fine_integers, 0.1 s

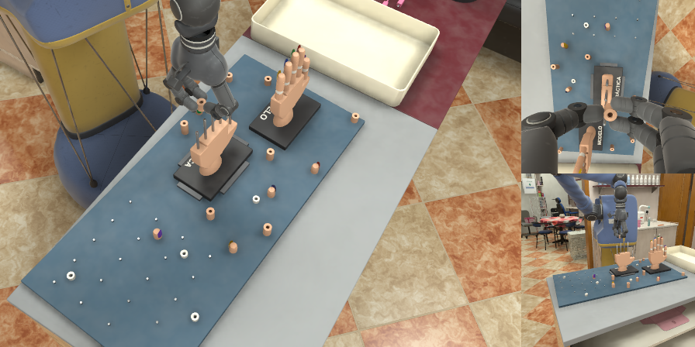R 669 -53 255, 1 0 -100, -96 -29 -1, 6, tips 0 -16 158, 15 13 160, -15 12 160. Camera 1225 -416 1101, -37 36 -85, 63 78 6
66880,-5260,25531,-25132,18698,-120,635,0,-1636,15815,1517,1259,15970,-1517,1239,15982

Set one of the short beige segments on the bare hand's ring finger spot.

67150,-5214,24820,-25117,18715,-121,0,0,-1469,15665,1517,1091,15884,-1517,1013,15886
